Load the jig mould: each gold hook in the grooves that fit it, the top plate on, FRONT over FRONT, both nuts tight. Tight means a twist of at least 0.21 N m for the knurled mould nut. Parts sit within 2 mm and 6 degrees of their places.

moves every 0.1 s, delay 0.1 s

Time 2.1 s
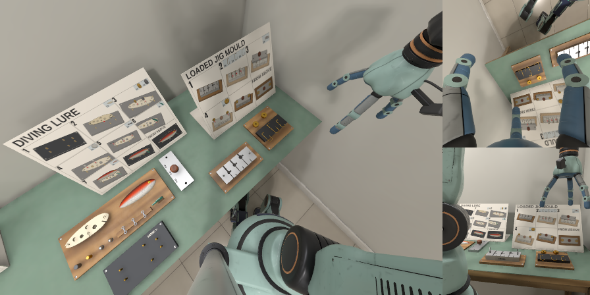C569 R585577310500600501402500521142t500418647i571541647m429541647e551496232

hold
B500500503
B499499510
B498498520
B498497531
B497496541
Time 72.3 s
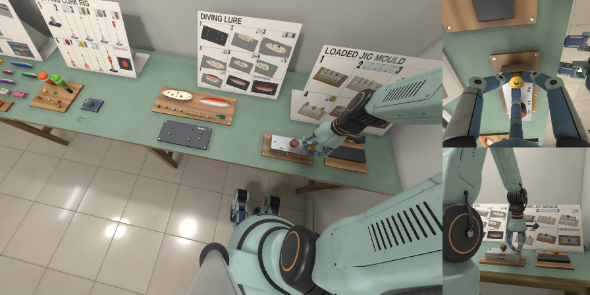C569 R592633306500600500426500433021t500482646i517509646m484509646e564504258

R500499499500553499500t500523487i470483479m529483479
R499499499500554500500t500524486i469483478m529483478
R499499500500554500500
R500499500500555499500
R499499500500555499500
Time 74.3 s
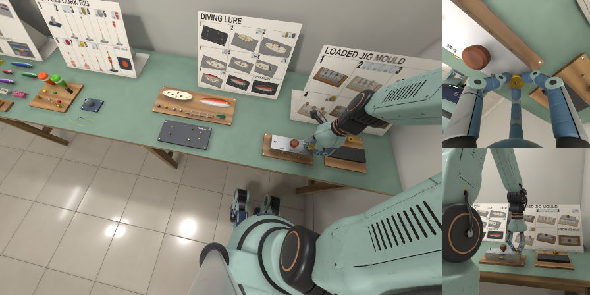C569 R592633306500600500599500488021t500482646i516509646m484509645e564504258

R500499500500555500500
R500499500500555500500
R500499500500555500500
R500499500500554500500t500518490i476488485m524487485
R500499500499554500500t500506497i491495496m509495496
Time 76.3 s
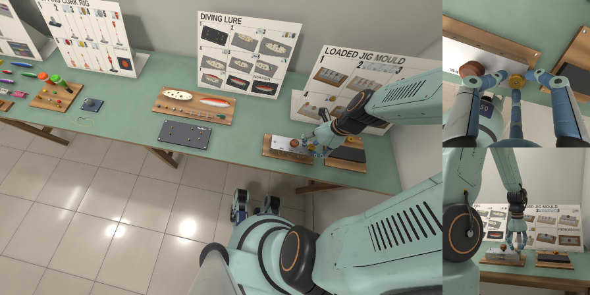C569 R592633306500600500596500472036t500474647i522513646m478513646e564504258

R500500500500445501500
R500500500500446501500
R500500500500445500500
R500500500500446500500
R500500500500445501500
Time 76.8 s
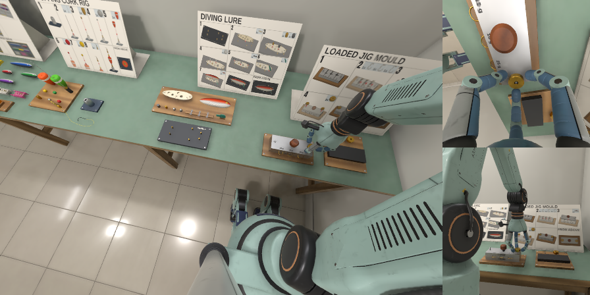C569 R592633306500600500574500568036t500474647i522513646m478513646e564504258

R500500500500445501500
R500500500500446500500
R500500500500445500500
R500500500500446501500
R500500500500445501500
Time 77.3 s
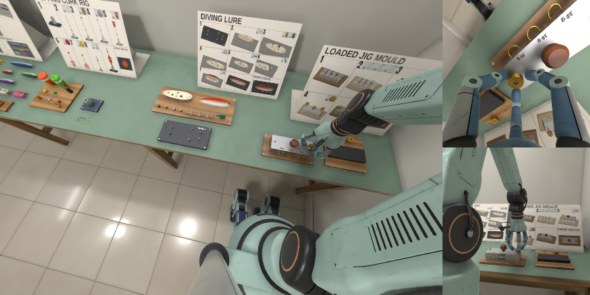C569 R592633306500600500480500598036t500474647i522513646m478513646e564504258

R500500500500446500500
R500500500500446500500
R500500500500445500500
R500500500500445500500
R500500500500446501500
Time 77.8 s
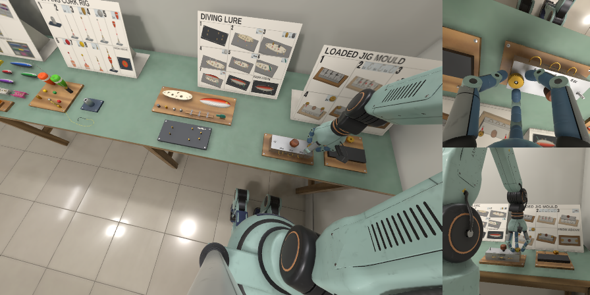C569 R592633306500600500406500534036t500474647i522513646m478513646e564504258

R500500500500446501500t500506500i497498501m503498501
R500500500500445500500
R500500500501449500500t500506499i496498500m504498500
R500500500500468500500t500504500i495497500m505497500
R500500499500489500500t500504499i495497498m505497498
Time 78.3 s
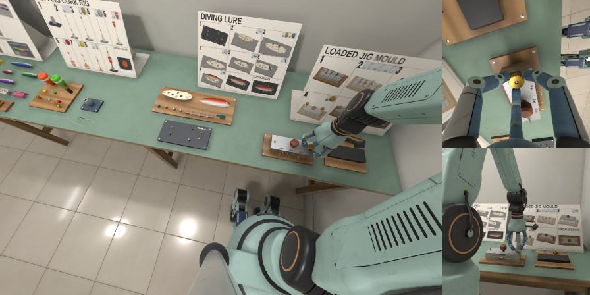C569 R592633306500600500425500434027t500479647i519511647m481511647e564504258

Rt500513494i484491491m516491491
Rt500523487i473485482m527485482
R500500500500504500500
R500500500500523500500i475485483
R500499500500543500500t500522487i475484482m526485482
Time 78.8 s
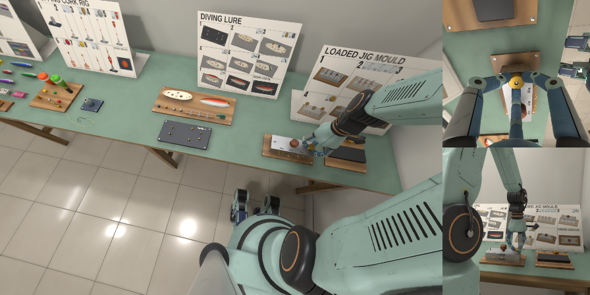C569 R592633306500600500426500432022t500482646i516510646m484510646e564504257

R499499500500552500500t500523487i474484481m526484481
R499499500500555500500i473485481m526482481
R499499500500555500500t500524486i471486480m526482480
R499499500500555500500m526481480
R499499500499555500500
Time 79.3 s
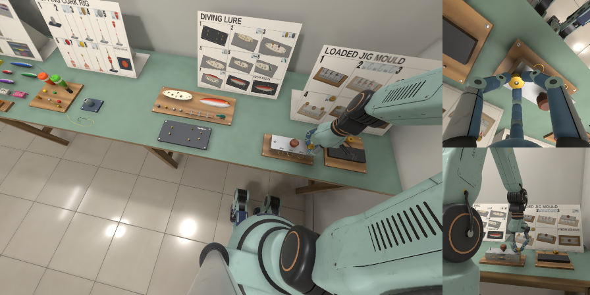C569 R592633306500600500402500518021t500482646i517508645m485510645e564504258

R499499500499555500500i471485480
R499499500500554499500t500525485m527481479
R499499500500554499500
R500499500500554500500
R500499500500554500500
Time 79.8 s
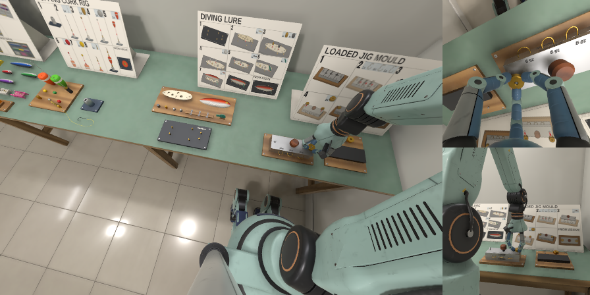C569 R592633306500600500465500594021t500482646i516509645m484510645e564504258

R500499500500554500500
R500499500500554500500
R500499500500555499500
R500499500500555499500
R500499500500555500500m526480479
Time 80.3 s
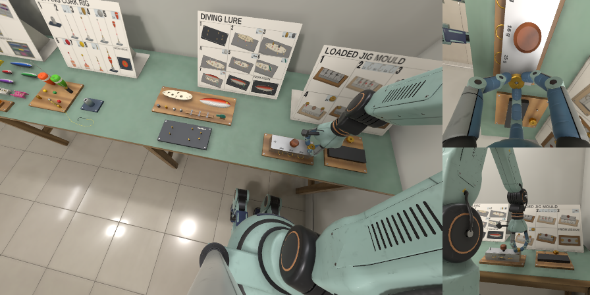C569 R592634306500600500561500579021t500482646i517509645m484510645e564504258

R500499500500555500500
R500499500500554499500
R500499500500554499500
R500499500500555500500
R500499500500555500500
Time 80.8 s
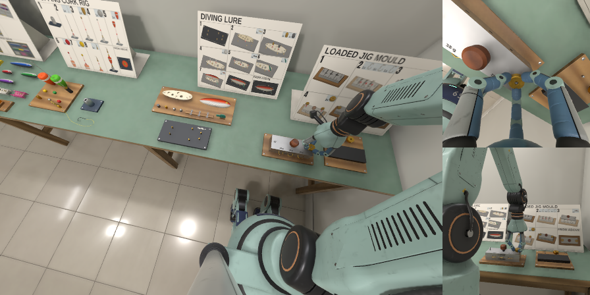C569 R592634306500600500599500489021t500482646i516509645m484510645e564504258

R500499500500554499500i471486480m526479479
R500499500500554499500
R500499500500554500500
R500499499500555500500t500519490i477488486m521485486
R500499499500554500500t500507497i493494496m508495496
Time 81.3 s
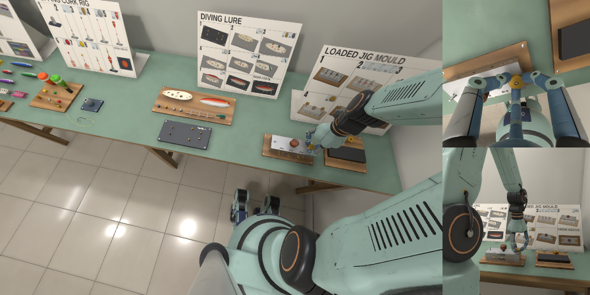C569 R592634306500600500532500405021t500482646i515511645m483507645e564504258

R499499499499551500500t500499500i502499500m500503500
R499499500499532500500t500497500i504500500m499503500
Rt500496500i504502500m497503500
hold
R500500500500500500500
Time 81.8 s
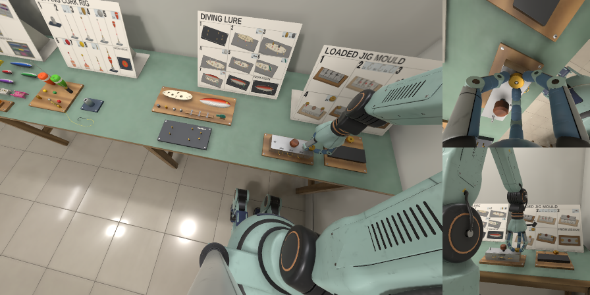C569 R592633306500600500473500404029t500477646i520511646m481511646e564504258

Rt500498500m498501500
R500500500500496500500i501501501
R500500499500477500500t500498500i501501501m498501501
R500500499500457500500
R500500500500448500500i501500500
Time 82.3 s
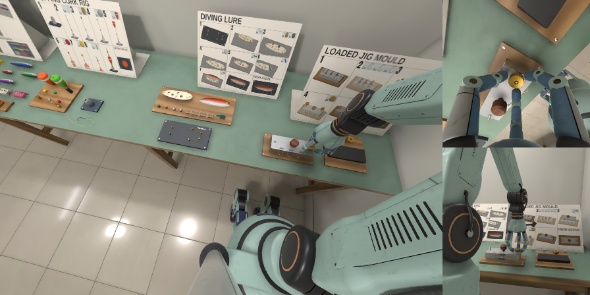C569 R592633306500600500488500401034t500475646i522513646m479513646e564504258

R500500500500446500500
R500500500500446501500
R500500500500446501500
R500500500500446501500
R500500500500445501500
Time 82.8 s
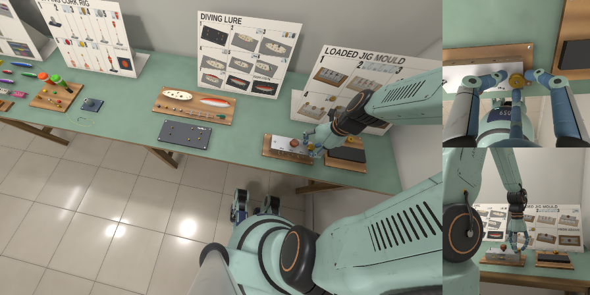C569 R592633306500600500577500436036t500474646i522513647m478513647e564504258

R500500500501445500500
R500500500501446500500
R500500500500446501500
R500500501500446501500
R500500500500446500500
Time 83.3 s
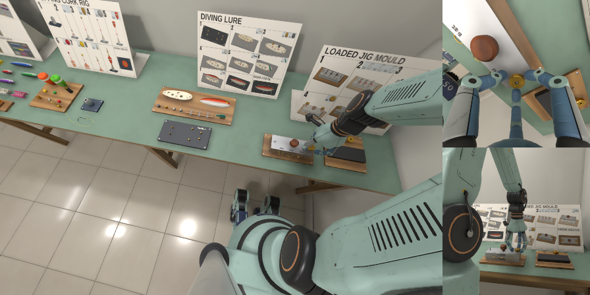C569 R592633306500600500594500533036t500474646i522513647m478513647e564504258

R500500500500446500500
R500500500500446500500
R500500500500446500500
R500500500500446501500
R500500500500445501500
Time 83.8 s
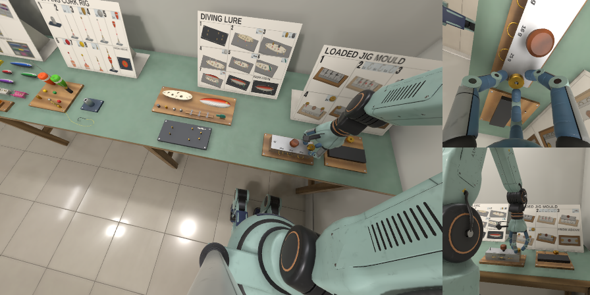C569 R592633306500600500522500598036t500474646i522513647m478513647e564504257

R500500500500446500500
R500500500500445500500
R500500500500446500500
R500500500500445500500
R500500500500445500500
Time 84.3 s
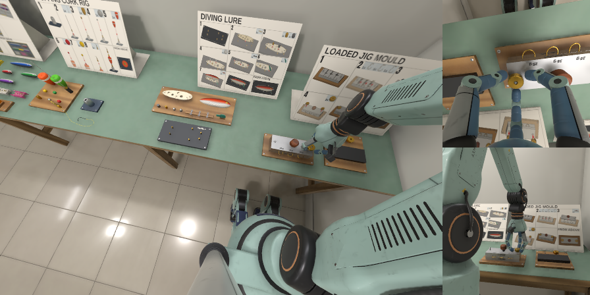C569 R592633306500600500428500569036t500474646i522513647m478513647e564504258

R500500500500445500500
R500500500500445500500
R500500500500446501500t500505500i496498500m505497500
R500500500500446501500
R500500500500450500500i496498500m505497500
